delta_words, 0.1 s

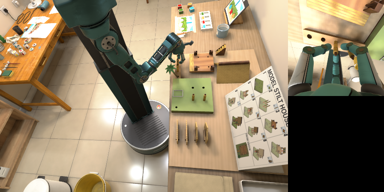R 51 885 816, -1 100 -1, -36 -1 -93, 30, tips 0 -23 152, 20 12 153, -20 11 152. Base. Camera 975, -17 83 53, 98 20 0

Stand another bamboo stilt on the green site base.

R right 0 tipaway 0 close 1t500500500i500500500m500500500 B500500500
